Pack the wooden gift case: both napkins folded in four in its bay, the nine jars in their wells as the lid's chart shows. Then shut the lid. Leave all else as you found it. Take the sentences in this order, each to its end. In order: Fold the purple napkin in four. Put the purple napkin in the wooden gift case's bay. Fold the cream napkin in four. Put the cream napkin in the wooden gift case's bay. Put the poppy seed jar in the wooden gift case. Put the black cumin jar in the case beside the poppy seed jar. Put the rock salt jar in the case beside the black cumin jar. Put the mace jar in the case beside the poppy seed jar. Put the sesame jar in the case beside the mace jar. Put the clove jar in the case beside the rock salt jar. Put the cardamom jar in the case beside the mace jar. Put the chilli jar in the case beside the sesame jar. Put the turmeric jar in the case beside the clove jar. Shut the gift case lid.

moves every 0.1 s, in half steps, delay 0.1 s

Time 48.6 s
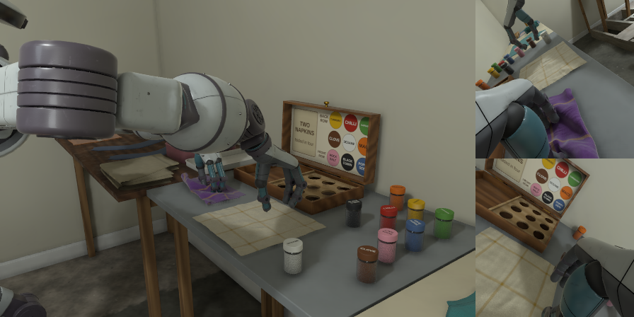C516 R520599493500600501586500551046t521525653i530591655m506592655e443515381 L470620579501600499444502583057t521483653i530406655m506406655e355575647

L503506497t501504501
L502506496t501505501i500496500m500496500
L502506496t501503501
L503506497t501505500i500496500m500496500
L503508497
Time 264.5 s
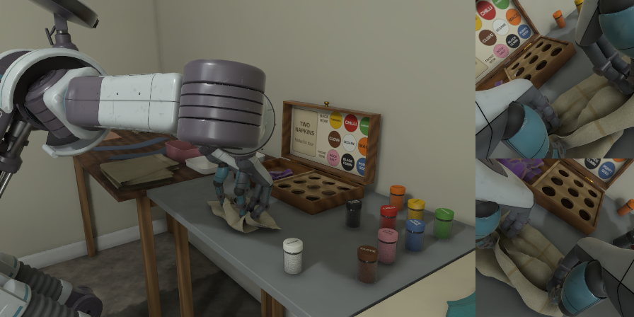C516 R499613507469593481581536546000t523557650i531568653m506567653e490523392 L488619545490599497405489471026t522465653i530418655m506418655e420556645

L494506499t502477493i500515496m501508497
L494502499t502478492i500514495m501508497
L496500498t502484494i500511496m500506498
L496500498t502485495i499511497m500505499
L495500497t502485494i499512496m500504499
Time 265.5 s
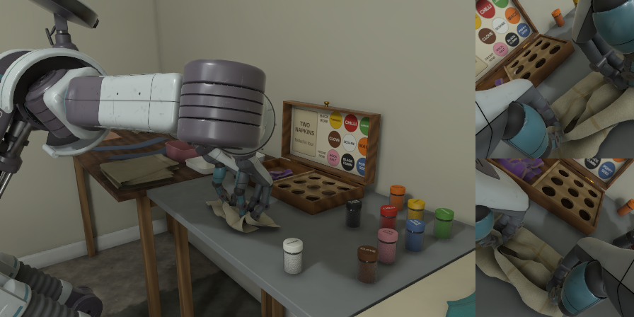C516 R499613507469593481581536546000t523557650i531568653m506567653e490523392 L485619545489599497405488471000t522447650i529429653m506432652e420556645

L497498500t503480492i500517494
L497500500i500518493m500504498
hold
Lt503479491i499519493m501504499
L500500500
hold
Li499519492m500504498
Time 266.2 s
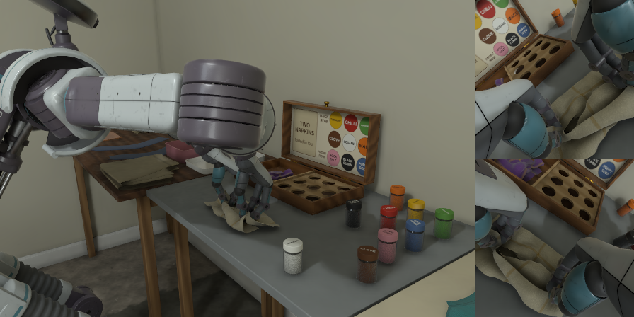C516 R499613507469593481581536546000t523557650i531568653m506567653e490523392 L485619544489599497405488471000t522447651i529429654m506434652e420556645

Lt503478490
hold
L500498500
R502496499502500499500 L500492500500500497500e501490502
R503490500 L500484500e501486502
R503486500502500496500 L500478500502498496500e503488500
R504486502 L500478500502498496500e503488500
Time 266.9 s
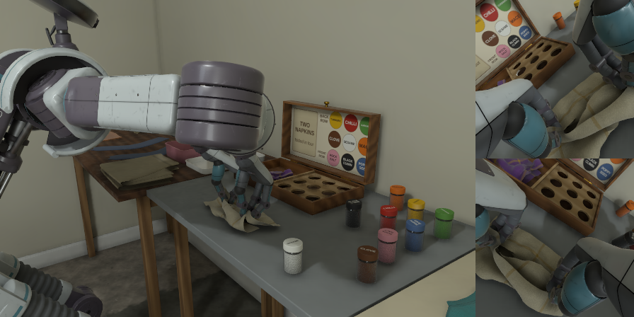C516 R499612507469594482581535546000t523557650i531568653m506567653e490523392 L485617544490599497405490471000t522447651i529429654m506434652e420555645

R504486502500500497500 L500478500502498496500e504484502
R507482502503500497500 L503474500501498494500
R507482502503498497500 L503472500501498494500
R508480501502498496500 L503470500502498496500
R511478501502496496500 L506470501503496495500
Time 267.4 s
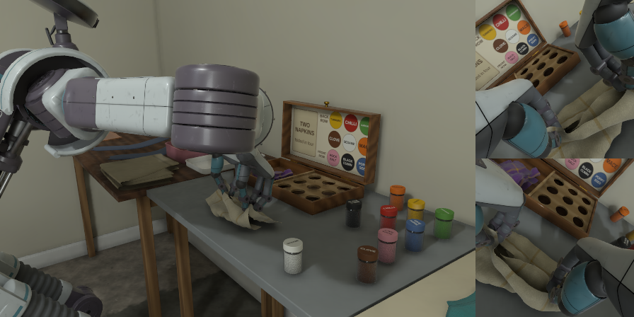C516 R501607508473595484582532548000t523557650i531568653m506567653e488523390 L485609545495600498405495469000t522447651i529429654m506434652e421551645

R514476501502496496500 L509472498503496495500
R517474502502496496500 L512470496503496495500
R518474501502496496500 L513468497502496493500
R522472498503496497500 L516466497502498493500e511478494
R523470500503496497500 L516466497503498495500e514474491
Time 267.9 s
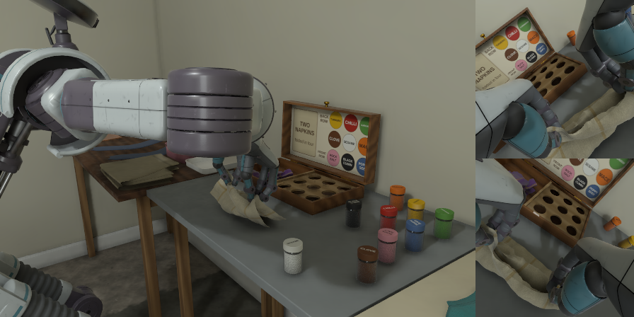C516 R505601508477596485581528551000t523557650i531568653m506567653e486524388 L488602544500600500406500466000t522447651i529429654m506434652e423548644

R526468500503496495500 L519466495502496496500e514478491
R527466499503496495500 L520466496501496494500e512478490
R529466497502496496500 L522462495502496493500
R530464499502496496500 L523460494502496493500
R533462499502496496500 L526460494503498495500
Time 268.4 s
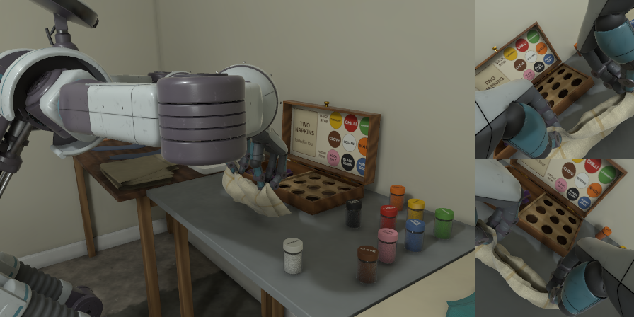C516 R513591507481597486580523555000t523557650i531568653m506567653e484525386 L494591543506600502408506462000t522447651i529429654m506434652e428541641

R533464499503496497500 L525462495503498495500
R521476501 L515476496
hold
R500500500 L501500502
hold
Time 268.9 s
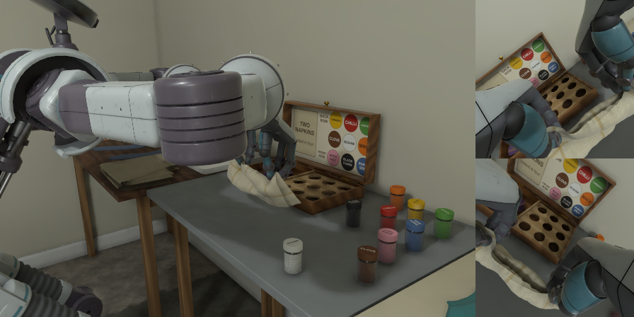C516 R517586507482598487579522557000t523557650i531568653m506567653e484524386 L498586542508600504408509462000t522447651i529429654m506434652e430538639

hold
hold
hold
hold
hold
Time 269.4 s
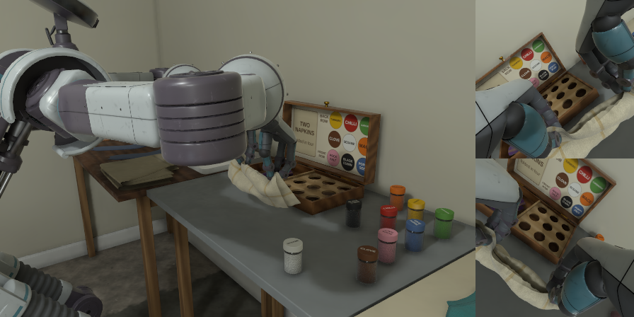C516 R517586507482598487579522557000t523557650i531568653m506567653e484525385 L498586542508600504408509462000t522447651i529429654m506434652e430538639

hold
hold
hold
hold
hold
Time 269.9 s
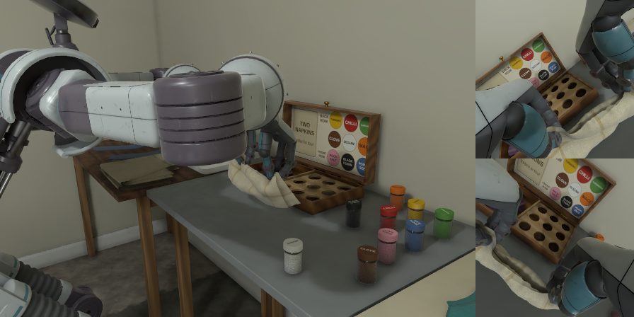C516 R517586507482598487579522557000t523557650i531568653m506567653e484525385 L498586543508600504408509462000t522447651i529429654m506434652e430538639

hold
hold
hold
hold
hold
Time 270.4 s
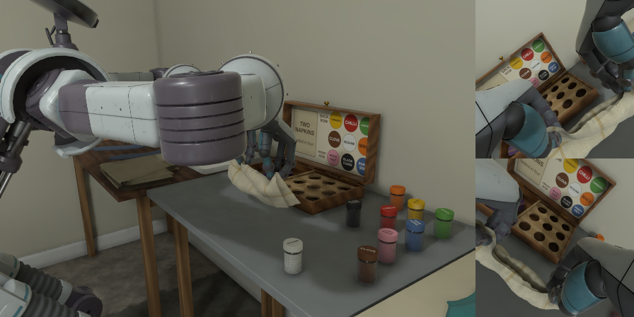C516 R517586507482598487579522557000t523557650i531568653m506567653e484525385 L498586543508600504408509462000t522447651i529429654m506434652e430538639

hold
R495500507502494496500 L496500508500506500500
R490500513505490493500 L494500515500512500500
R487500519507488492500 L492500522499516498500e468494534
R487500519507488492500 L492500522499518498500
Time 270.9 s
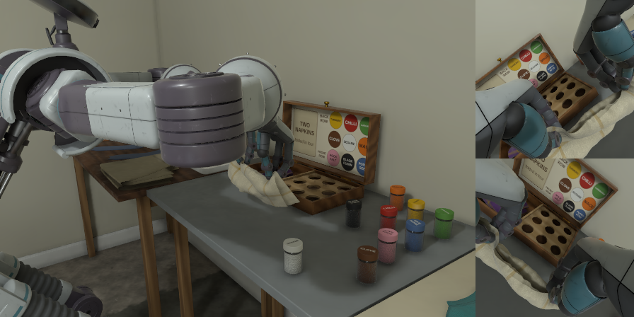C516 R516586509486598489577518561000t523557650i531568653m506567653e483525385 L497586544508600504406509467000t522447651i529429654m506434652e427538641

R486502521508486491500 L492502522500520500500
R486502521508484491500 L493502523500522500500
R486502521510484490500 L492502525500522500500
R483502524511484491500 L492500525500522500500
R483502527511482491500 L490500526498524501500e452494539
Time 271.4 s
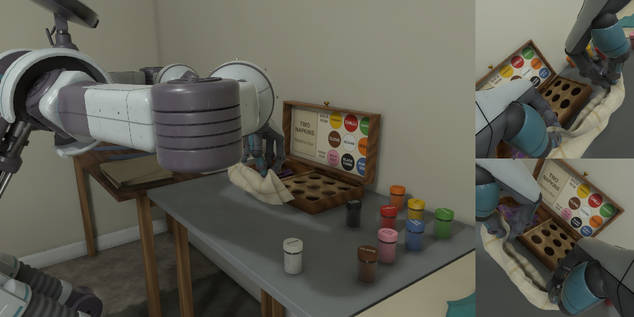C516 R513587515496600495569507572000t523557650i531568653m506567653e483526384 L495587551509600502402509485000t522447651i529429654m506434652e418537651

R483500527512482490500 L491500528497526500500
R483502527514482491500 L493500529499526498500
R481502528514482491500 L491502528500526500500
R483502529514480491500 L491502528500526500500
R483502529514480491500 L490502529499528498500
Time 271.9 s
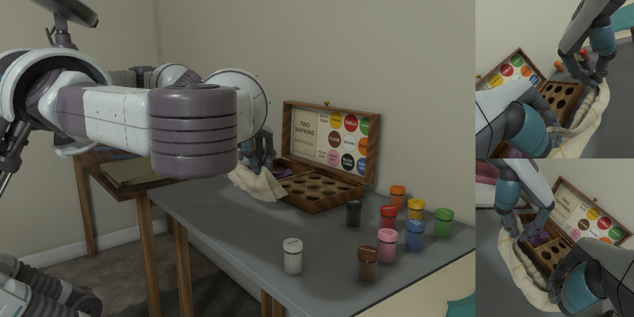C516 R508587524505600507555492583000t523557650i531568653m506567653e481529383 L493587558509600500401509511000t522447651i529429654m506434652e403537661

R481504531515480493500 L490502529499528498500e449494529
R481502531515480493500 L490502529498528501500e453490525
R481502531515480493500 L493500529498528501500e455490524
R482504532518480493500 L493502529500528500500e456492522
R482504532518478493500t502519491 L491502530500528500500e458490521
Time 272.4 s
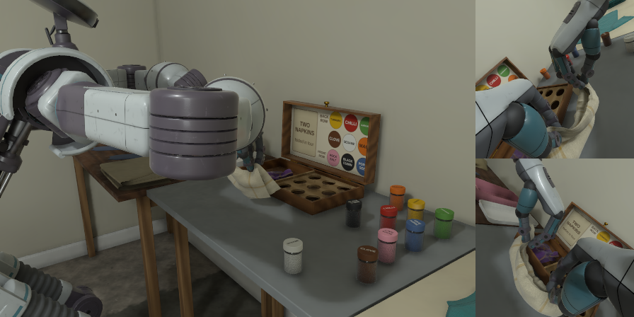C516 R504587533509597521537477590000t523557650i531568653m506567653e481529383 L490587565509600497407510536000t522447651i528429654m506434652e390535668

R482504532517478496500 L490502529498530501500e461492519
R482504532517480496500 L490502526498530501500e466492515
R482502535517480496500 L491502528500528500500
R482504535517478496500 L493502526500528500500
R484504534516478497500e520492515 L493502526499528498500
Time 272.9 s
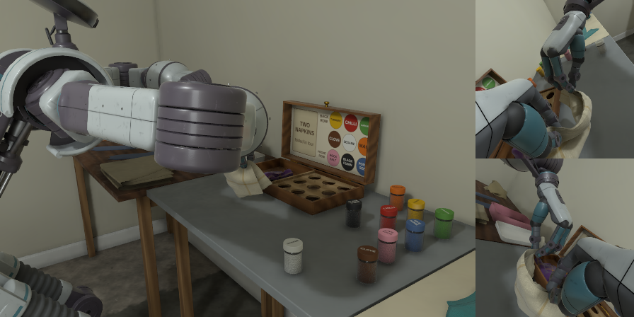C516 R499588541508593536520463591000t522557650i531568653m506567653e483528385 L488588572508600495418510557000t522447651i528429654m506434652e383533671

R485504533517480499500 L492500525499528498500
R484504534517480499500 L492502525498528501500e484504505
R484502534517480499500 L492502525500528503500
R484504534516480500500 L492502522500528500500
R485506535516482500500 L492504522500526500500
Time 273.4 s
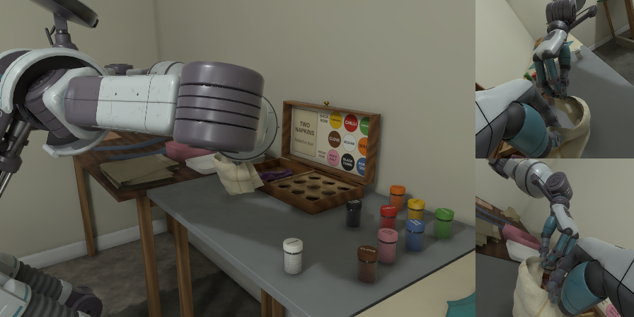C516 R494589552501586551501449586000t522557650i531568653m506567653e491521393 L485588578507599492438510577000t522447651i528429654m506434652e378536673

R486504534516482500500 L493502523500524500500
R487504531514482501500e539442561 L492502519501524502500
R488502530514484501500e536450561 L492502519501524502500
R487504529513484503500e534462558 L494500518500522500500
R489506527513484503500e531478554 L494502518500522500500
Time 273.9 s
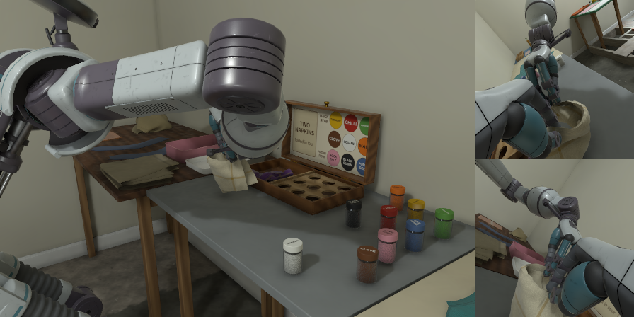C516 R490589560491578561489438578000t522557650i531568653m506567653e501510408 L483589584505599491456510589000t522447651i528429654m506434652e377540673

R490502529513486503500e530482556 L494502515500520500500
R491504528511488504500e527490553 L494504515501518502500
R492502525510488502500e523492548 L496500514501518502500
R491504520508488501500e520496540 L496500511498516501500
R494502512506492501500 L497500505
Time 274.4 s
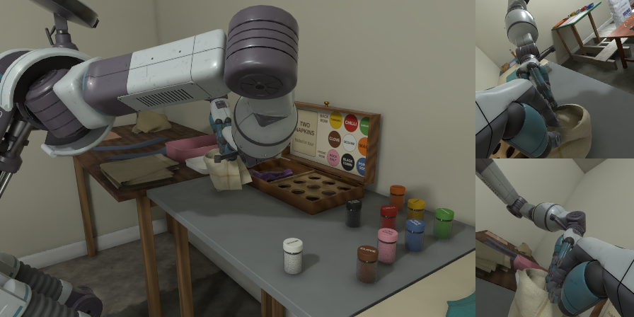C516 R487590567482572567481430569000t522557650i531568653m506567653e507506421 L482589587503599490472511595000t522447651i528429654m506434652e378542672

L498500501500504500500
R500498500
hold
hold
hold
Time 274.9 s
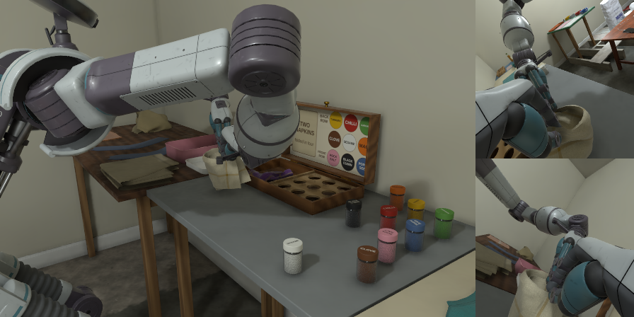C516 R487590568481571568481430569000t522557650i531568653m506567653e508506422 L481589587503599490473511596000t522447651i528429654m506434652e379543672

L501502502
L500502503
hold
hold
hold
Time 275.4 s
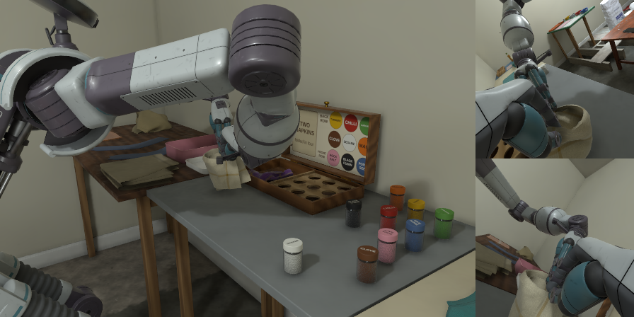C516 R487590568481571568481430569000t522557650i531568653m506567653e508506422 L481589588503599490473511596000t522447651i528429654m506434652e378543672

hold
hold
hold
R502484506500498500500 L501484504500498500500
R504468512500496500500 L503470510500496500500e495478504
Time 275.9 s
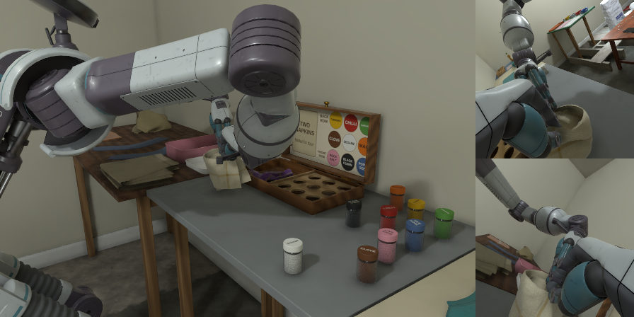C516 R487589568481571567480430568000t522557650i531568653m506567653e508506422 L481588588503599490473511596000t522447651i528429654m506434652e378542672

R505462519497496500500 L504462517500494500500
R506468523497496500500 L503466523497494500500
R510474528499494498500 L504474527497496500500
R514482533500494500500 L506484533497496500500
R517490543498494501500 L510490541499492498500
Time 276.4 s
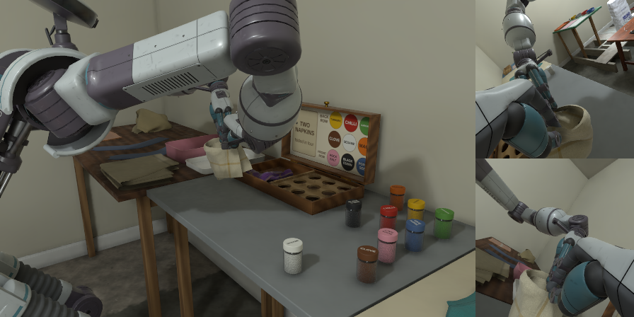C516 R489581575478572566477431568000t522557650i531568653m506568653e509497430 L483581594504599489469512594000t522447651i528429654m506434652e376539673

R519496552497494500500 L512494550499490498500
R522498565499494498500 L515498563497490500500e481500505
R526498577499494498500 L518500576497490500500e481498505
R531500589499494498500 L522500585499490498500e485500504
R532500597500494500500e522518590 L523500589499490498500e487502503
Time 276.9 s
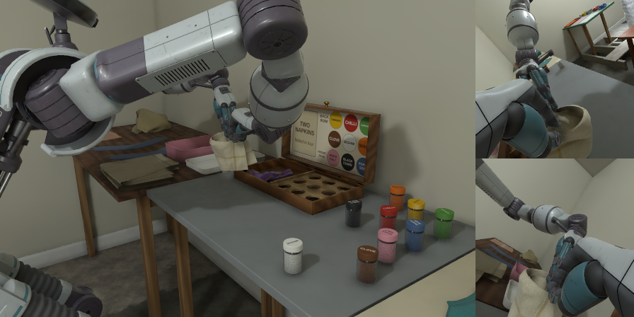C516 R495580590474573563473432568000t522557650i531568653m506568653e513492447 L486580609506599487461514591000t522447651i528429654m506434652e371539675

R532502597500494500500e524544574 L524498594499490498500e491502502
R534500593499494498500e522554565 L526498592499488498500e496498501
R533500589499494498500e517546566 L524498586499488498500
R531498583500494497500e514546566 L521498580499490498500
R527500571502494499500e510538556 L519500567499490498500
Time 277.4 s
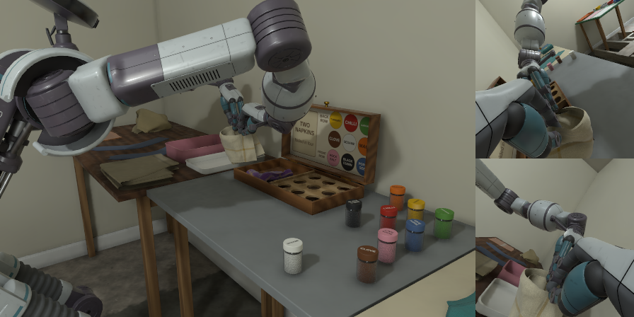C516 R503580617470575559467433567000t522557650i531568653m506568653e519502473 L493579635508599485452517586000t522447651i528429654m506434652e370539675

R525500557500496500500e507532546 L517502553499490498500
R520506543500496500500e505530537 L514504540500492500500
R516510533e506536526 L514508533
R513520528502498499500e505536522 L511518527502496499500
R513526523502498499500e506542521 L510528522502496499500
